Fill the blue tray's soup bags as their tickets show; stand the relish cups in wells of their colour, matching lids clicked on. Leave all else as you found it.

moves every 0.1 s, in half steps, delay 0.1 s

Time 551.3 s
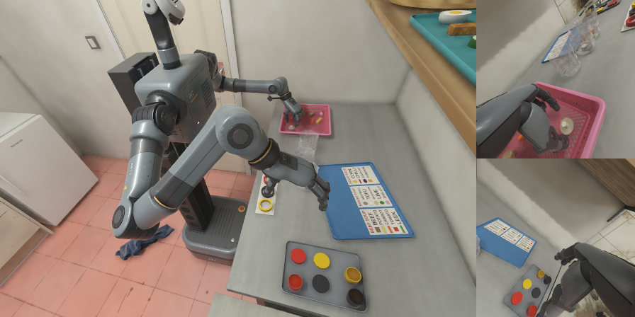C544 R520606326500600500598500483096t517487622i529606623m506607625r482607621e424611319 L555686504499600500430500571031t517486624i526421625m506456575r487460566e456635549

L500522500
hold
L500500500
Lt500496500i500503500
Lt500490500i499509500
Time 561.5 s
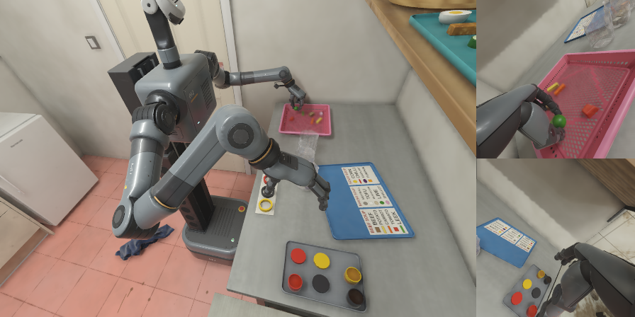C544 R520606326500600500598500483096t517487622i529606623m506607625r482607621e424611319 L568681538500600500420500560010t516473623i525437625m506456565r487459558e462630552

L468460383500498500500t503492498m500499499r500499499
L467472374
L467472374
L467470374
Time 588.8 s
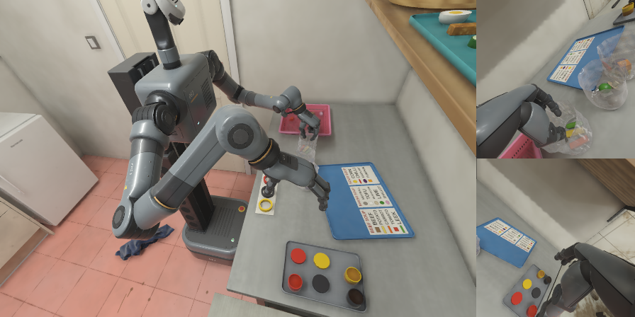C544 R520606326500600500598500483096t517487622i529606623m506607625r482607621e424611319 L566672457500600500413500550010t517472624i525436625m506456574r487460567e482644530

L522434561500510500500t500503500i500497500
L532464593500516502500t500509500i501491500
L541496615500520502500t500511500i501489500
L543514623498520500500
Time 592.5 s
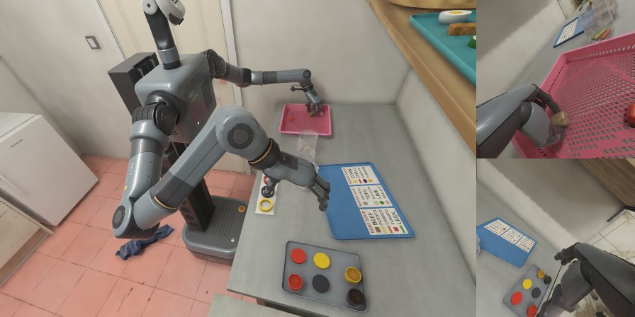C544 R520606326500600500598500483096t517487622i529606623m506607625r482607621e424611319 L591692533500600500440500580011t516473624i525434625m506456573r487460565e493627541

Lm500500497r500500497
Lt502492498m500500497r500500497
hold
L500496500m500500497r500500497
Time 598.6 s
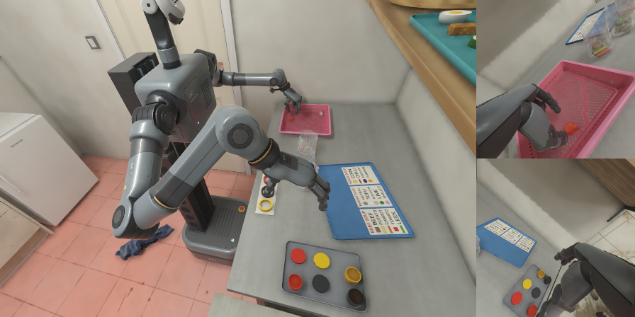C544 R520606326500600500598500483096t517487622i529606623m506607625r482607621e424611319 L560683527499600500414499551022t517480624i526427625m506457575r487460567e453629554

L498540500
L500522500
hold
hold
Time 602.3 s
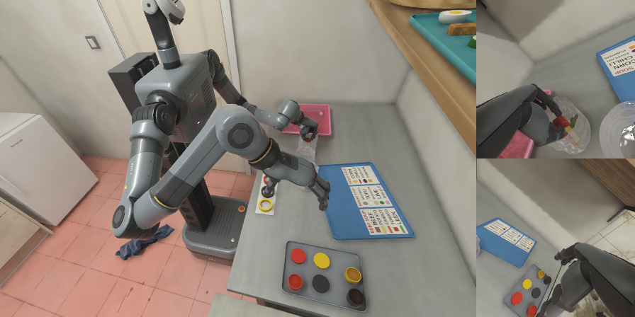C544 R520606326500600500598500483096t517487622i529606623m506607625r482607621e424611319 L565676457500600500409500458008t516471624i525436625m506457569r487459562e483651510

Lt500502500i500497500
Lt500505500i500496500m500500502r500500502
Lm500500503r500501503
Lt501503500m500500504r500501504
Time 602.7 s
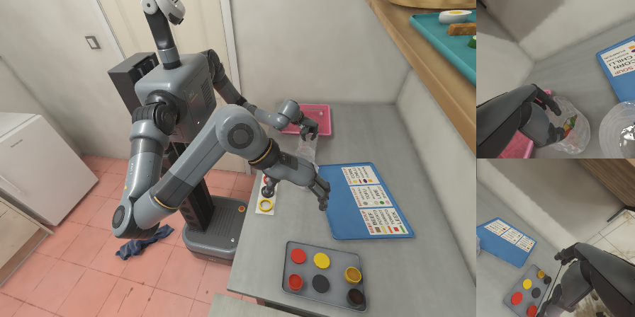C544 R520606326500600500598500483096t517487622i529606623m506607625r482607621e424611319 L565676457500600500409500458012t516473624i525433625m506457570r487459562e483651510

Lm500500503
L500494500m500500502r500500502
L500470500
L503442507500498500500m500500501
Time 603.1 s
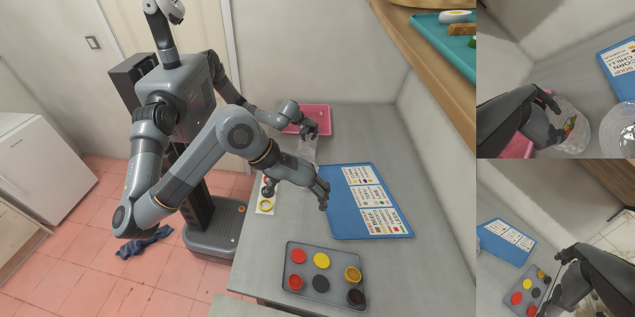C544 R520606326500600500598500483096t517487622i529606623m506607625r482607621e424611319 L565676457500600500409500458016t517476624i525431625m506457574r487460566e483651510

L513428529500490500500
L526434557500480500500t500502500i500498500
L543464591500468500500t500506500i501494500e520488516
L554496611500462500500e514488523
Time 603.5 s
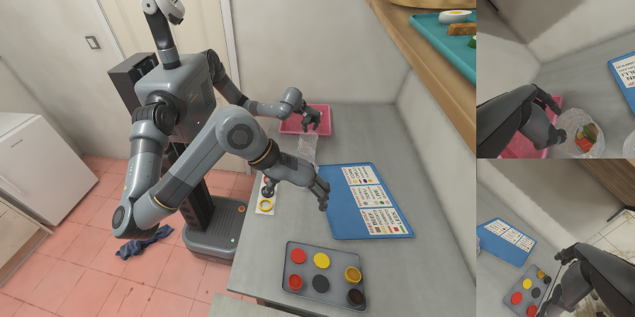C544 R520606326500600500598500483096t517487622i529606623m506607625r482607621e424611319 L568663463500600500413500451016t517476624i526431625m506457575r487460566e487650510

L556514619500458500500e510488522
L556520619500456498500e513488517
L557524618500456498500e518486513
L557528616500458498500e523482510
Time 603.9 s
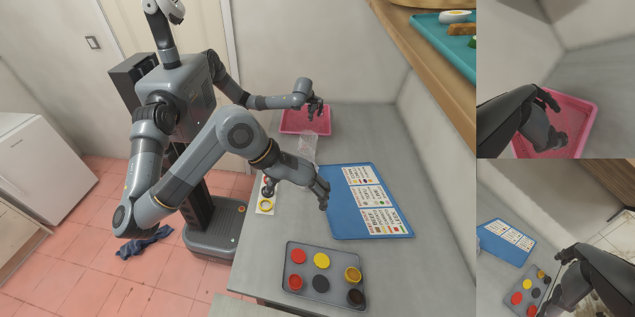C544 R520606326500600500598500483096t517487622i529606623m506607625r482607621e424611319 L579664488500600500432500427024t517482624i526425625m506457575r487460566e490647514

L557528618500458498500e529478507
L555528617500458500500e536474504
L553528613500458500500e544470502
L551524604502460498500
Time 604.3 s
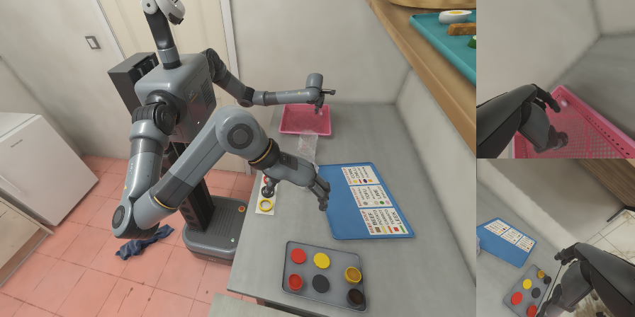C544 R520606326500600500598499483096t517487622i529606623m506607625r482607621e424611319 L591671513500600499458499409025t517482624i526425625m506457575r487460566e497642515

L538518582502470498500
L525512553502482498500
L512506526500490498500
hold
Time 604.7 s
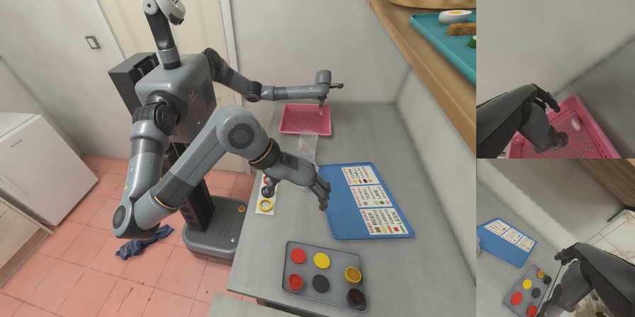C544 R520606326500600500598500483096t517487622i529606623m506607625r482607621e424612319 L600675531499600500479499402025t517482624i526425625m506457575r487460566e505636515

L500498500
hold
hold
L502504498502498500500
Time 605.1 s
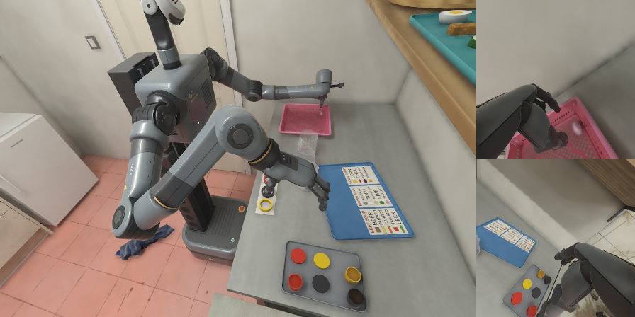C544 R520606326500600500598500483096t517487622i529606623m506607625r482607621e424611319 L600675532500600499481499402025t517482624i526425625m506457575r487460566e506635515

L506522499502486500500
L511542498500472500500
L511554498500472500500
L509554497502480500500
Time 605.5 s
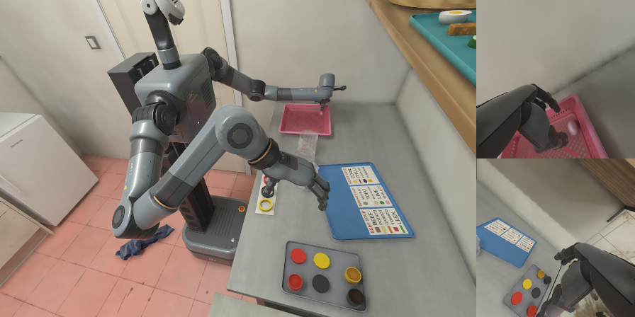C544 R520606326500600500598499483096t517487622i529606623m506607625r482607621e424611319 L601680532500600500492500400025t517482624i526425625m506457575r487460566e509633511

L504548501502490498500
L500538500500496498500
L498524502
hold
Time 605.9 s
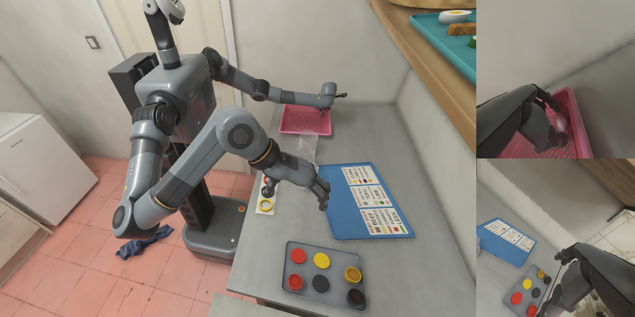C544 R520606326500600500598500483096t517487622i529606623m506607625r482607621e424612319 L602691531500600501502501400025t517482624i526425625m506457575r487460566e513631505

hold
Lt500496500i500504500
Lt500490500i499510500
Lt500496500i500505500
Lt500494499i499506499m500500499r500500499
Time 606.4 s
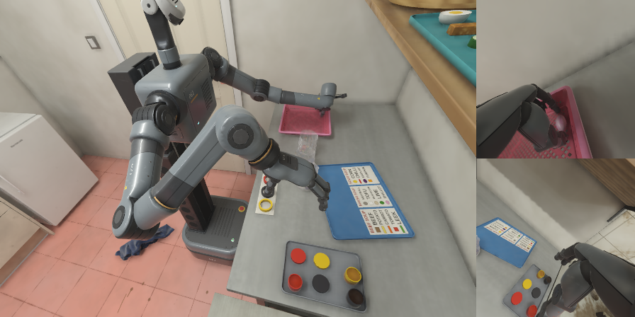C544 R520606326500600500598500483096t517487622i529606623m506607625r482607621e424611319 L602692531500600501501501400019t517478624i526429625m506457575r487460566e513631505

Lt500491498i499508497m500500497r500500497
hold
Lm500500497r500500497
Lt502492499m500500497r500500497
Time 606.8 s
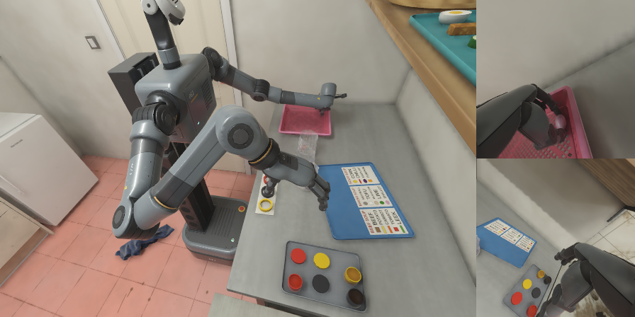C544 R520606326500600500598500483096t517487622i529606623m506607625r482607621e424611319 L602692531500600501501501400013t516474623i525434624m506457573r487459565e513631505

Lm500500497
Lm500500497r500500497
hold
L500496500m500500497r500499497
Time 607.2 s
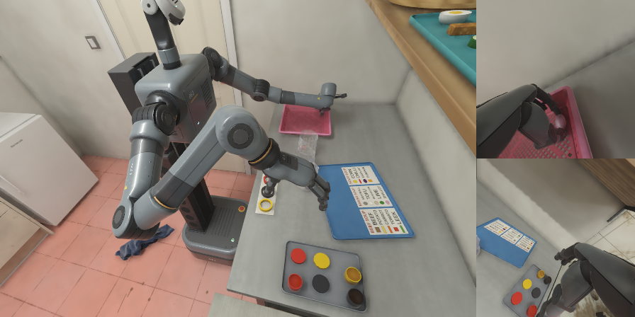C544 R520606326500600500598500483096t517487622i529606623m506607625r482607621e424611319 L602692532500600501501501400012t516473624i525434624m506457569r487459561e513631505

L500474500
L499448496500502500500m500500497r500499498
L494428477500506500500
L488422453500512500500
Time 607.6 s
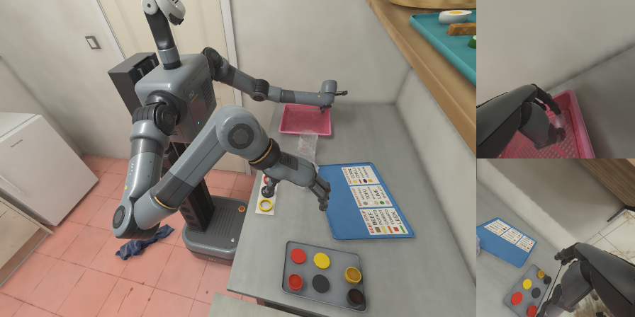C544 R520606326500600500598500483096t517487622i529606623m506607625r482607621e424611319 L603686531500600501501501400012t516473624i525433624m506457566r487458558e512631506

L481436422500524502500i499507499m500499499r500499499
L474458396500536502500e467530500
L472470383500540502500e468530494
L470474379500540502500e476526486
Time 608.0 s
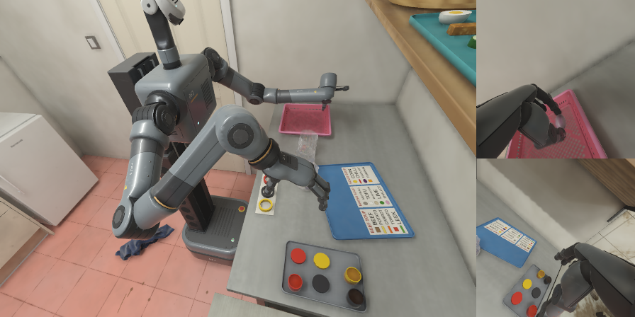C544 R520606326500600500598500483096t517487622i529606623m506607625r482607621e424611319 L599672516501600501484501401012t516473624i525433625m506456564r486457557e507637508

L470474379500540502500
L470472379500540500500
L470472379500542500500
L470476379500544502500
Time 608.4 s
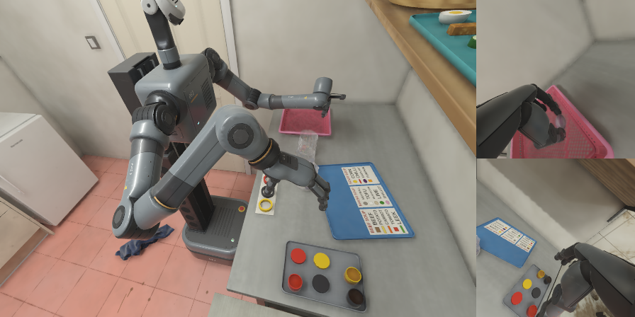C544 R520606326500600500598500483096t517487622i529606623m506607625r482607621e424611319 L593666490501600501455501410012t516473624i525433625m506456564r486457557e502642504

L472480379500540502500e501502474
L470484379498534502500
L462490382498534502500
L453492384500536500500
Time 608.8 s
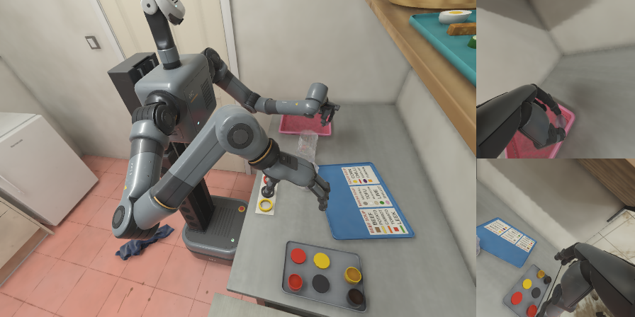C544 R520606326500600500598500483096t517487622i529606623m506607625r482607621e424611319 L586661464500600500431500427012t516473624i525433625m506456564r486457557e502643497

L435492395500540500500
L419494407498542500500t503493498e474518496
L409494419498540500500e471518503
L405498427500538502500e470518499
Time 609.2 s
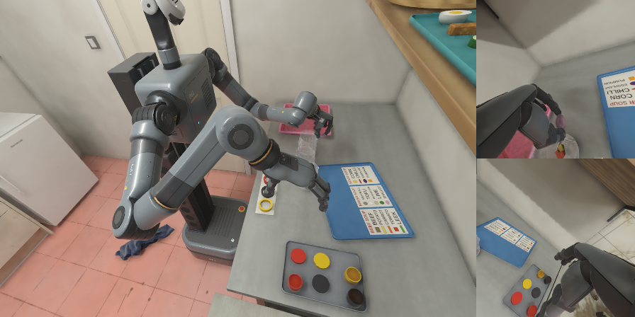C544 R520606326500600500598500483096t517487622i529606623m506607625r482607621e424611319 L573660441501600500413501450012t516473624i525433625m506456564r486457557e498646492

L421512440500532502500e472516499
L443530454500524502500
L470552474500512502500
L489566492
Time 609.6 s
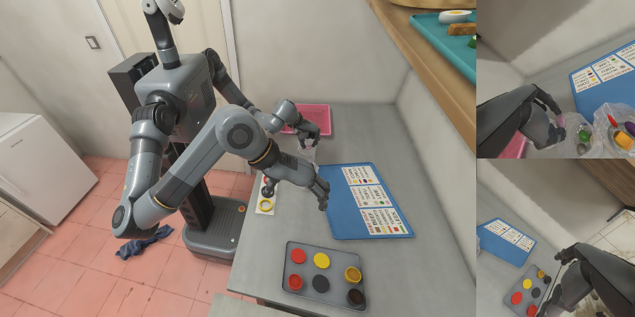C544 R520606326500600500598500483096t517487622i529606623m506607625r482607621e424611319 L556662427500600500404500473013t517473623i525433625m506456564r486457557e492649493

L500564502
L502552502t501495499i500506498
L500530502t500498500i500502500
Lt500501500i500499500
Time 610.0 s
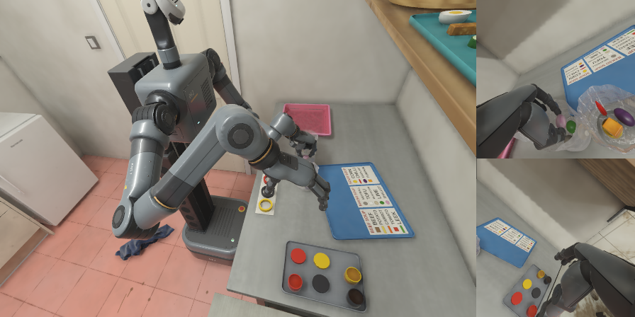C544 R520606326500600500598500483096t517487622i529606623m506607625r482607621e424611319 L555675426500600500403500474013t517473623i525433625m506456564r486457557e487651495

L500502500t500501500i500498500
Lt500502500i500498500
Lt500502500i500498500
Lt500505500i500495500m500500502r500501502
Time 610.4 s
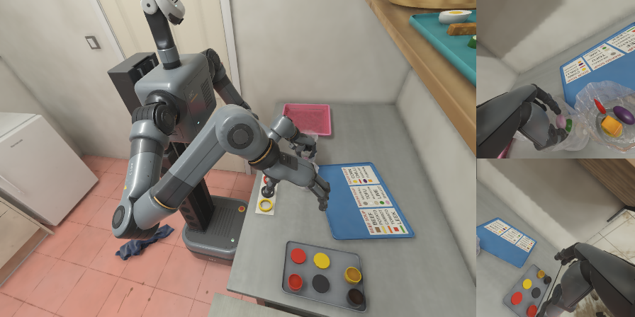C544 R520606326500600500598500483096t517487622i529606623m506607625r482607621e424611319 L555676426500600500403500474015t517475623i525431625m506456564r486457557e487651495

Lm500501506r500501505
Li500497500m500501507r500501505
Lt500502500m500501507r500501506
Lm500500505r500501505
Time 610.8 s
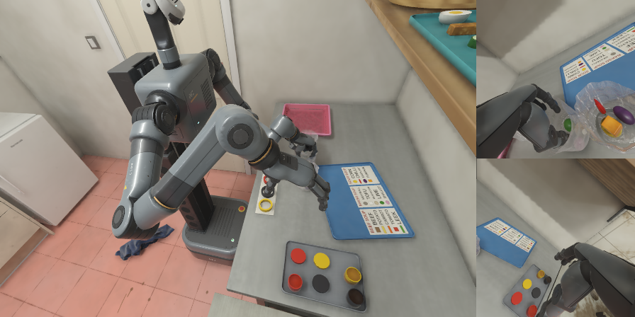C544 R520606326500600500598500483096t517487622i529606623m506607625r482607621e424611319 L555676426500600500403500474022t517480623i526427625m506457569r487458561e487651495

Lr500501504
Lm500499502
Lr500500501
hold
Rr500498500
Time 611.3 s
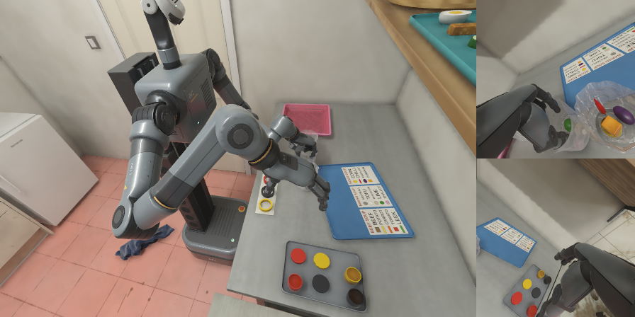C544 R520606326500600500598500483096t517487622i529606623m506607625r482607621e424611319 L555676426500600500403500474023t517481623i526426625m506456574r487460566e487651495

Rr502475501
Rr505446485
Rr504441460
Rr502461447
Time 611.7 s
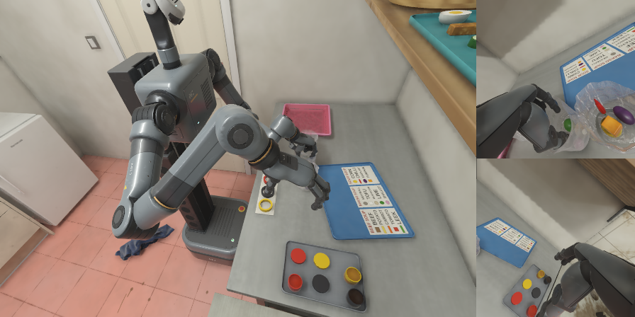C544 R520606326500600500598500483096t517487622i529606623m506607625r485579621e424611319 L555676426500600500403500474023t517481623i526426625m506456575r487460566e487651495

Rr501486465
hold
Rr500500495
R502504498t500503501i500497501m500497500r500501496 L500494500
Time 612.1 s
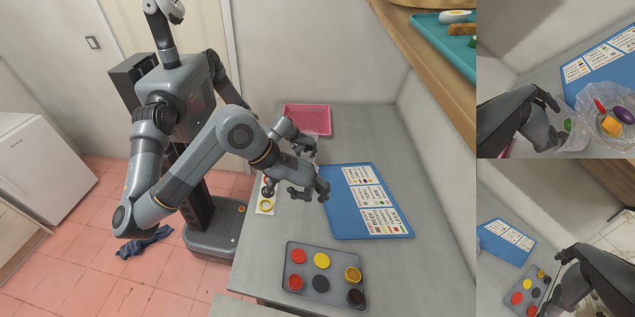C544 R520606326500600500598500483096t517487622i529606623m506607625r487540571e424611319 L555676426500600500403500474023t517481623i526426625m506456575r487460566e487651495

R514520492t500508502i499492501m500491500 L500472500
R529542487500498500500t500512502i499489501m500488500 L502446502500502500500e519492497
R545566477500496500500t500511501i499488500m500488500 L505422515e526488501
R556582471500494500500t500511500i499489500m500488500 L516412535500506500500t500504500i501497500
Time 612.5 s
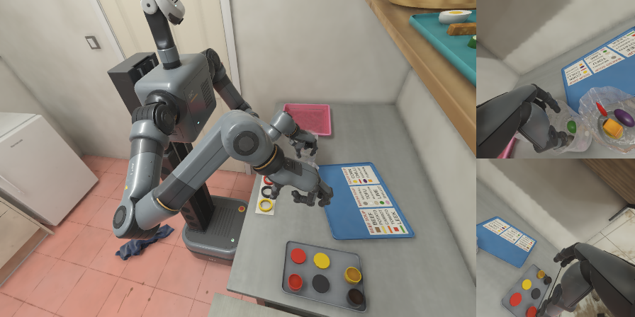C544 R523610325500600500599500483087t517495624i528598625m506599625r487540567e425612320 L555670426500600500403500474023t517481623i526426625m506456575r487460566e489651494

R562590470t500509500i499489500m500488500 L531436568500512500500t500509500i501491500
R564594469500496500500t500510500i500495500m500490500 L544464599502518500500t500514500i502486500
R564594471498494498500t500504500i500496500m500495500 L547480612502520500500t500517500i502484500
R564594471498494498500t500503500i500497500m500497500 L547482612500522500500t500517501i502483500
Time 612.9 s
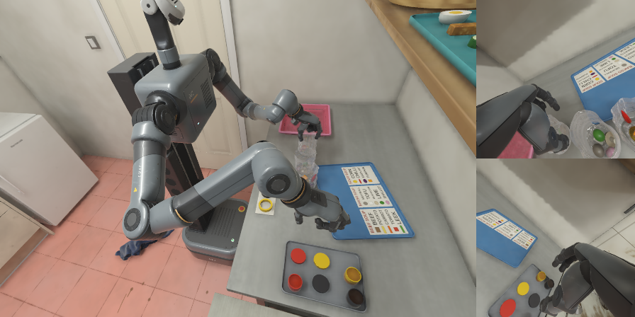C544 R536629318499600501599501487061t517507624i527585625m506584625r487541567e430616321 L561657440500600500402500483035t517489624i527418625m506456575r487460566e492649503

R564596469500496498500t500502500m500499500 L547482612500520500500t500517499i502484499e490482581
R565596467500496498500t500503500 L548482610500520500500t500513498i501488499
R565596467498494500500t500506500i500497500m500496500r500500499 L546482606500520500500
R564594469498494500500t499500500i500499500m500499500r500499500 L542484597500516500500i500498499
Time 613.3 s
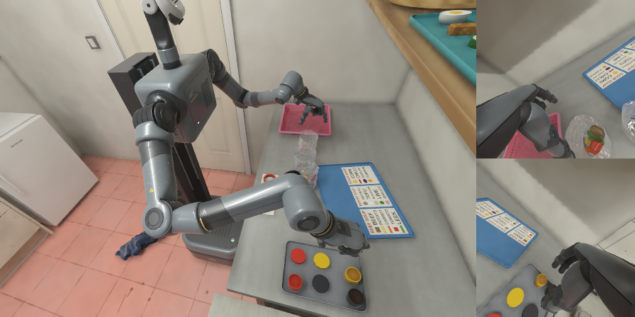C544 R550650311500600501600500491055t517511624i527582625m506582625r487541567e439621325 L571653464500600500400500498067t517509623i529397624m506456575r487460566e489645520

R562590470498496498500t500504500i500497500m500498500r500500499 L534488575500512500500
R555582473498496498500t500499500i500501500m500502500r500500501 L522492549500508500500
R542562481 L510496524
R529540487500498498500
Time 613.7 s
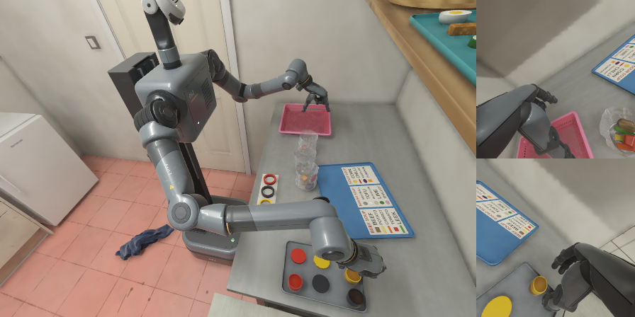C544 R562669304499600500600501495049t517514624i527580625m506580625r487540566e454623331 L578650480500600500400500509069t517513622i529399625m506456575r487460566e488642528

R513518494
Rr500500499
hold
hold
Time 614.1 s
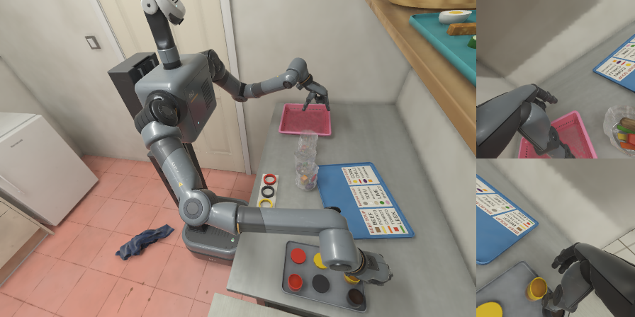C544 R566675303500600500600500496052t517513624i527581625m506581625r487540567e459623333 L579650481500600500400500509069t517513622i529399625m506456575r487460566e488642528

R500500498
hold
hold
hold
